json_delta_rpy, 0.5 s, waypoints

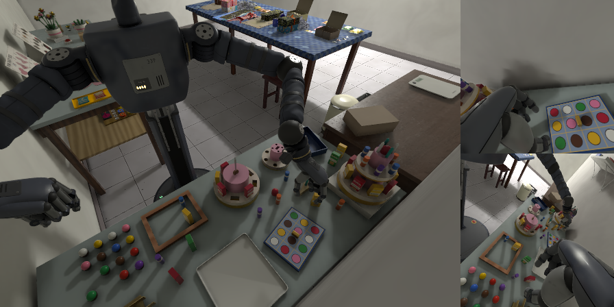R 541 -249 353, 0 0 -100, -21 98 0, 25, tips 15 19 125, 15 74 125, 6 43 74, -10 40 66, -21 39 59. L 618 356 135, 16 -20 -97, -77 -64 0, 28, tips 15 -17 124, 15 -77 125, 6 -44 74, -10 -40 66, -21 -39 59. Base. Camera 876 16 740, -65 22 -73, 38 93 -5

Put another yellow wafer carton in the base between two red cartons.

{"right": {"position": {"x": -0.2, "y": 0.0, "z": 0.0}, "rotation": {"roll": 0.0, "pitch": 0.1, "yaw": 0.1}, "thumb": {"thumb_x": 0.2, "thumb_y": -0.3, "thumb_z": 0.0}, "index": {"index_x": 0.0, "index_y": 0.5, "index_z": 0.0}, "middle": {"middle_x": 0.0, "middle_y": 0.4, "middle_z": -0.1}, "ring": {"ring_x": 0.0, "ring_y": -0.1, "ring_z": -0.8}, "little": {"little_x": 0.3, "little_y": 0.0, "little_z": -0.6}}, "left": {"position": {"x": -19.6, "y": 82.3, "z": -38.0}, "rotation": {"roll": -3.6, "pitch": -3.4, "yaw": 13.0}, "thumb": {"thumb_x": 0.1, "thumb_y": 0.1, "thumb_z": 0.0}, "index": {"index_x": 0.0, "index_y": 0.8, "index_z": 0.0}, "middle": {"middle_x": -0.1, "middle_y": -0.2, "middle_z": -0.5}, "ring": {"ring_x": 0.0, "ring_y": 0.0, "ring_z": 0.1}, "little": {"little_x": 0.2, "little_y": -0.1, "little_z": 0.0}}}
